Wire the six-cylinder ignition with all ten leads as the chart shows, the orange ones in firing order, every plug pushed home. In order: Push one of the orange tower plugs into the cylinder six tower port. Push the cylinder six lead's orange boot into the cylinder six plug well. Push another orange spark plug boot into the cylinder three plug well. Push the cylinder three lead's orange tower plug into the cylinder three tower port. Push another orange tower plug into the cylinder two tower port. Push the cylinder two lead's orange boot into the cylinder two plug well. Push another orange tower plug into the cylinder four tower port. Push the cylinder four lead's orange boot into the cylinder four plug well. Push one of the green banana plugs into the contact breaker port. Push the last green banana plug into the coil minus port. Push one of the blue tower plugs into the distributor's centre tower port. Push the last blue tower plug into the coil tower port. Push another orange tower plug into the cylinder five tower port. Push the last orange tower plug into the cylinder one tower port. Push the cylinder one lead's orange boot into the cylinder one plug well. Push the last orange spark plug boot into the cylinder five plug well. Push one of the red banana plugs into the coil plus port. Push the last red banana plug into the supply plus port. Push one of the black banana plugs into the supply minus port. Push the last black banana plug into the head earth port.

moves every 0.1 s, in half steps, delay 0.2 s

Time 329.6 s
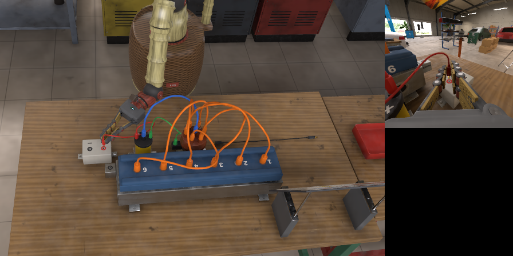C551 R454831496440514421420494560011e502729598

hold
hold
hold
hold
R502496504
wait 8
Re495492467
R499500503497500499500
R497504504
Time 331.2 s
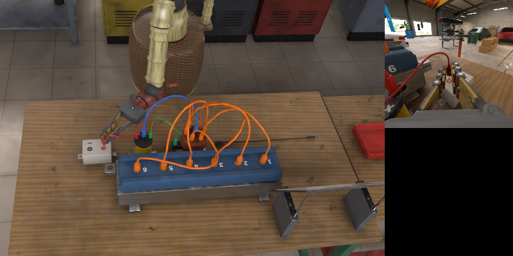C551 R455831496440514421420494560011e502729598

R497504504497500499500
R499504503
R498504501
R497504499
R497504499
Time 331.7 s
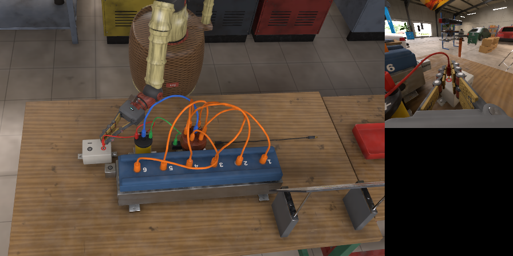C551 R454833496440513421420496560011e502729596

R500504500
R501504502
R502506504
R501508502
R501510502
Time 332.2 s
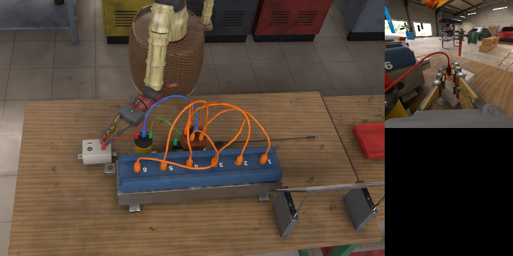C551 R454835496440513421420496560011e501731595

R501512502
R499512503
R499510503
R499512503
R499514503
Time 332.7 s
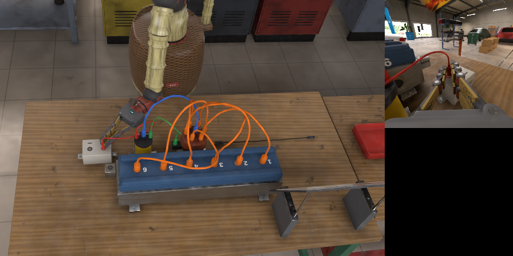C551 R454837496440512421420496560011e501733593

R499514503
R499516503
R499514503
R499512503
R499514503
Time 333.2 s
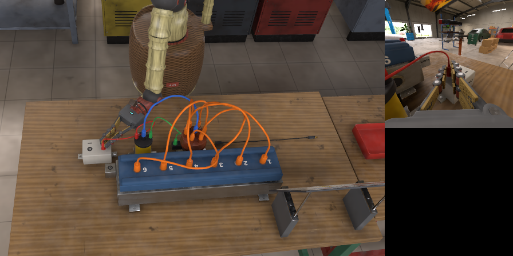C551 R454838495440511421420496560011e501735592

R499516503
R499520503
R499522503
R498498501502500499500
R498498501503500496500
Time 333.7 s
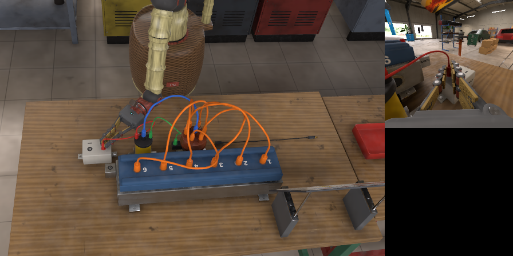C551 R454838496440510421420496560011e501736592

R499498503503500496500
hold
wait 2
R502498504504498498500
hold
R502496504
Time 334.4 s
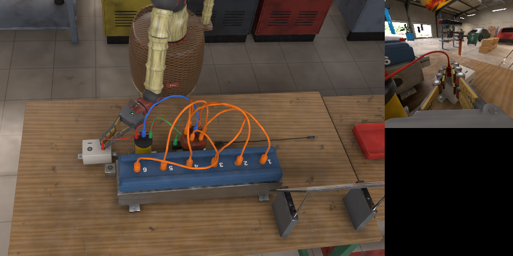C551 R454838495440511421420496560011e501734592

hold
hold
R502496504500502500510
R502496504500500500508
Re496488479
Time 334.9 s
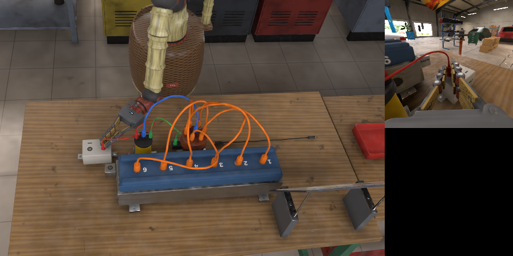C551 R454838495441513420419496559011e501734593

R499496503501500497500
Re499496480
hold
R501496502
hold
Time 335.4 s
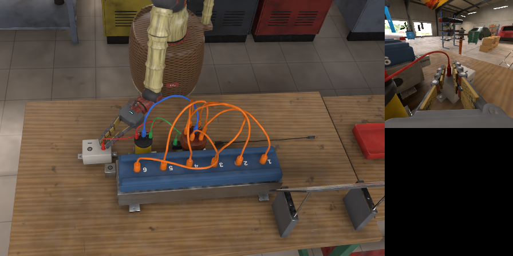C551 R454838496441513421420497559019e500732591

hold
hold
R503496505
R507494510
R513492518
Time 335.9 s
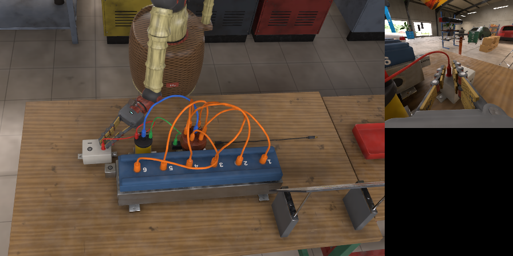C551 R454838496441514421420496559019e500732591

R520490530499502498500
R533486544495508489519
R550484560489514479500
R567480571483522466500
R582476578475530454500
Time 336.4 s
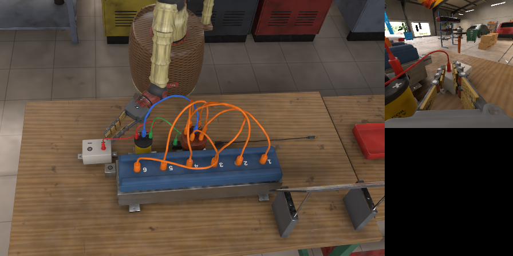C551 R460836503439515423422503562019e504729594

R591472573467534447500
R595468564461536444500
R596466553458538443500
R593468543456538444500
R591470535456536444500
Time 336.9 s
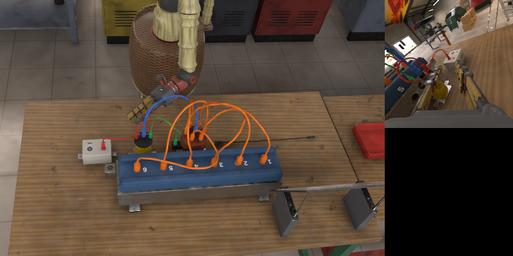C551 R483829523428526436454552572038e520717608

R588470528456536444500
R582472521458538443500
R581474515460540442500
R581476509461542441500
R580482507464544442500
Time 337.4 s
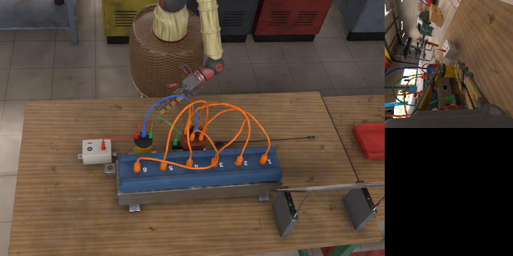C551 R505822531426540446507585552038e527709620

R579484505467544443500
R579486501469546442500
R579490496471550443500
R577496493474552444500
R577502488477554445500
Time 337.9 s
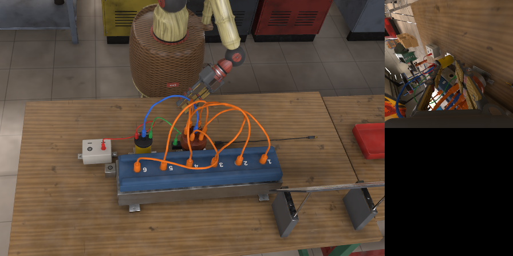C551 R527818533433562458565576508038e528705625

R575506485480556447500
R573514481483560448500
R571522476486562451500
R566528471490564454500e520512450
R562534471493566454500e517518445
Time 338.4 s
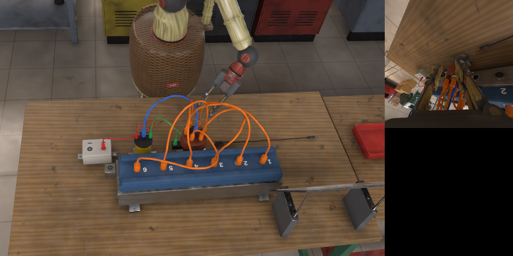C551 R550821529454585476581530450038e531705620

R555538468495568458500e514524444
R549544469498568461500
R542548468500564464500
R531554473501556470500
R521554478500542478500
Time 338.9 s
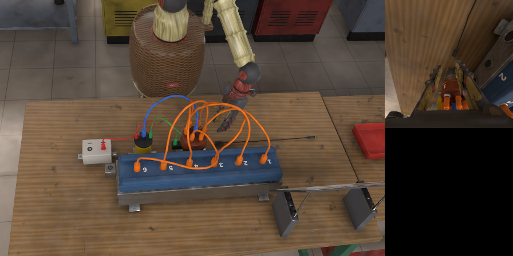C551 R566832521478597494541503409038e535711606

R513548487499526485500
R504538494498514492500
R499526498
R498514501
hold
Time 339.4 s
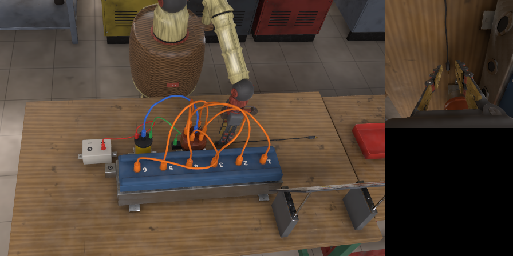C551 R571846517491600499514500401038e537719597

hold
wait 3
R496496500
hold
hold
hold
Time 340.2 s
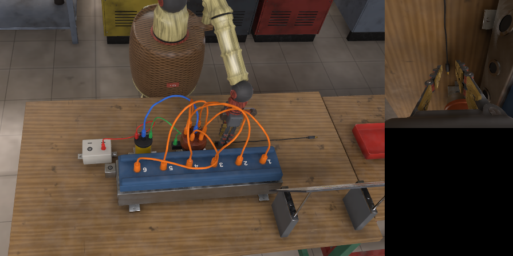C551 R571847517491600499514500401038e537719596

R497500504500500500482
R497504504
R496506504499502498500
R495506503
R496506504
R496506504502500499500
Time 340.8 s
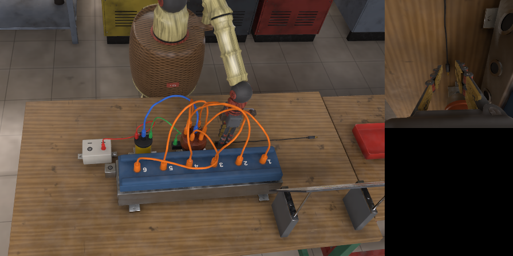C551 R570848517491600499514500401036e537720596

R497506504
R496506502
R497506504499500498500
R497506504
R496506502
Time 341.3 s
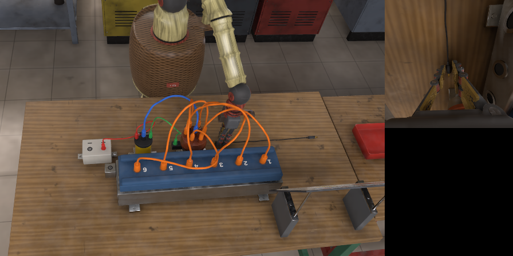C551 R570851518492600499513500401020e537721595

R498506501
R498506501
R498506501
R496506502
R496508502
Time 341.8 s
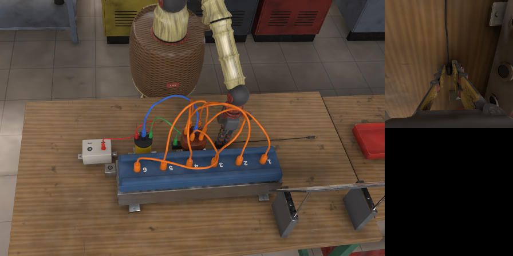C551 R570854518493600499513500401020e537722595

R497496504
hold
hold
hold
hold
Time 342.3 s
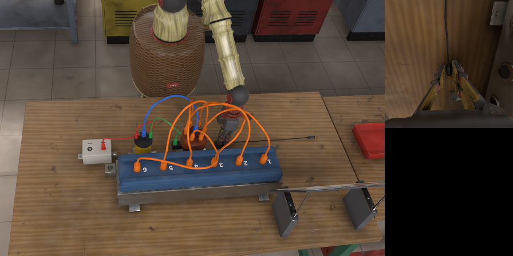C551 R570855518493600499513500401020e537722594

hold
hold
R498498501500500500480
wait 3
R497498504
hold
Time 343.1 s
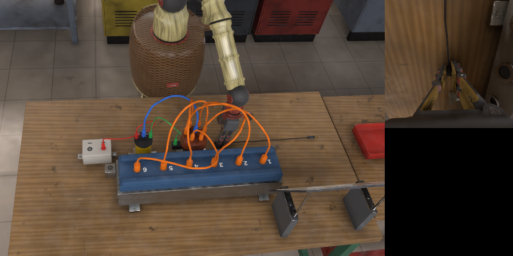C551 R570855518493600499513500401014e537723594

hold
hold
hold
hold
R498490501
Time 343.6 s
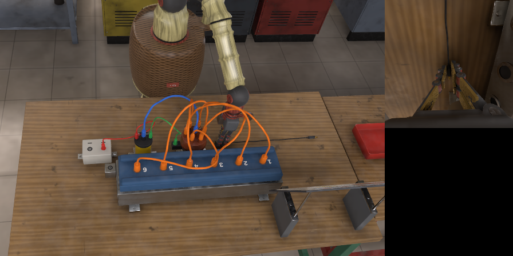C551 R570855518493600499513500401012e537722594

R497480504
R495466507
R488458517
R476456537
R461460556
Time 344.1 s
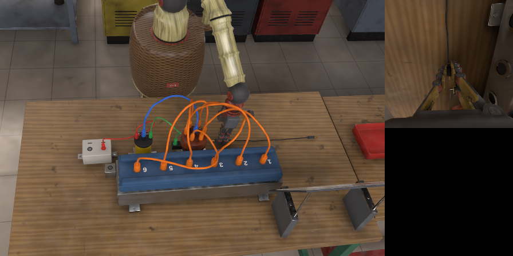C551 R569850519493600499513500401012e536720596

R441466574
R422474584
R404476580
R390474566e452470565
R379472549502502499500e451480558
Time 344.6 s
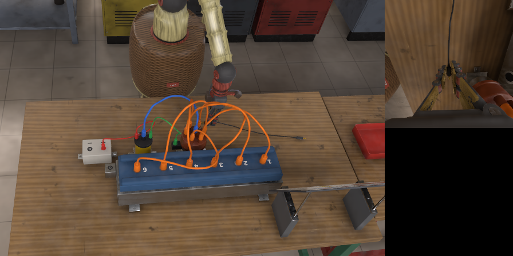C551 R557842534493600498513499401012e527709612

R373470533501504497500
R371470516498506487500
R371470502495510478500
R377474490492514471500
R386476483489514465500
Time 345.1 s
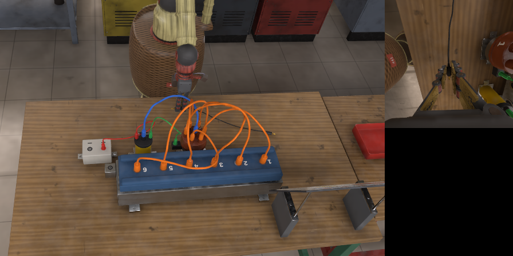C551 R525835546500600497510497401012e513701629

R392476476489516461500
R392478472488518459500
R391480465487518457500
R390482459486520454500
R391482452485520452500
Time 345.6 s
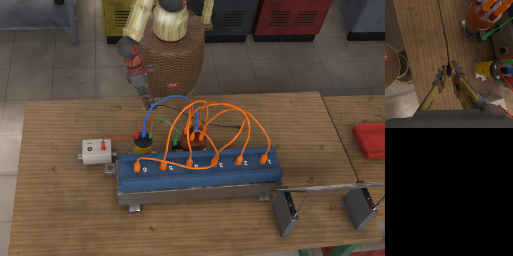C551 R492828539538591484491487401012e501702628

R398486453486518455500
R408488455488518459500
R418490454489516461500
R424492451487516462500
R426494450487516462500
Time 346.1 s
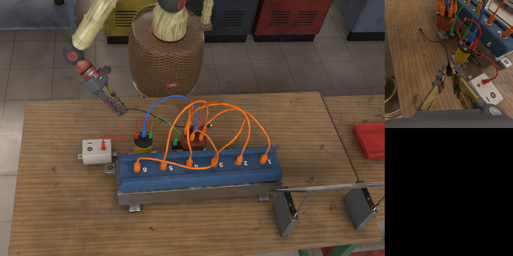C551 R464825526568565466468485406012e475714612

R429498448488516463500
R431500447490516462500
R435504446490516462500
R440508443490516462500
R445512440491516464500
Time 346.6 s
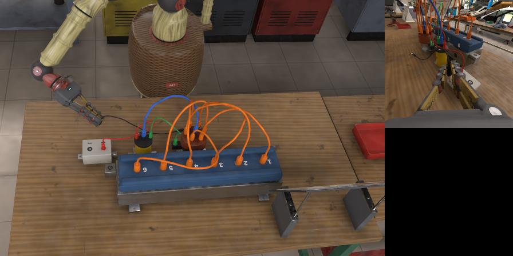C551 R443824511580534451452490413012e452734601

R461516444491514469500
R480522452493512477500
R503522462496508484500
R519518475
R521512485
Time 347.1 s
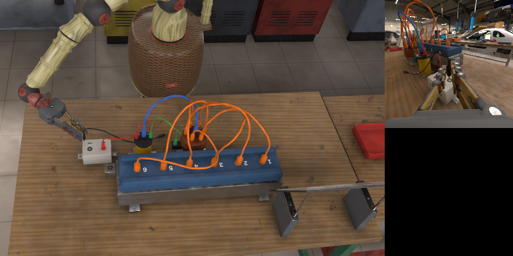C551 R430829496580508441441499419012e439757592

R516508492
R512504496
hold
hold
hold
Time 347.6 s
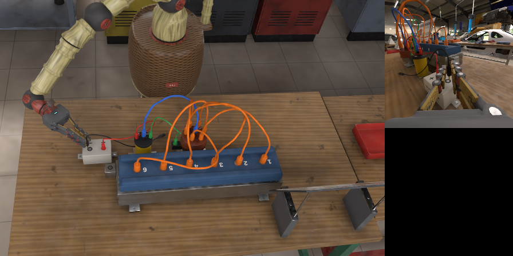C551 R434833493580506440440500420012e439762589

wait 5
R504496503
R506494504
hold
hold
hold
hold
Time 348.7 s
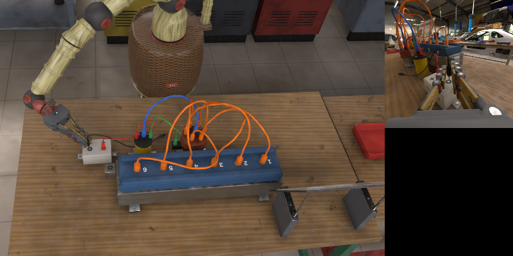C551 R435832493580506440440500420012e440761589

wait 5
R502498504
R503502505498502501500
R503502505497502499500
R503502505
R504502504
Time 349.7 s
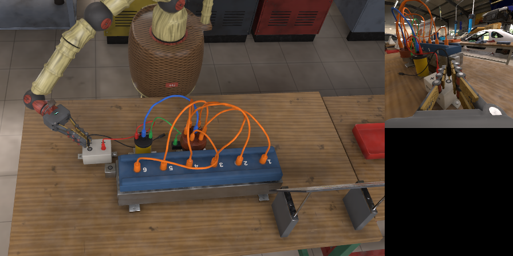C551 R435833493580506440440499420012e440761589

R505502502
R507502501
R506504499
R504504500
R502506504
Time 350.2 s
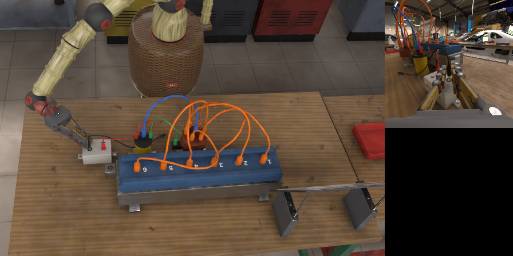C551 R435835493579505439439499420012e440762589

R500506504
R502508504
R502510504
R502512504
R502510504
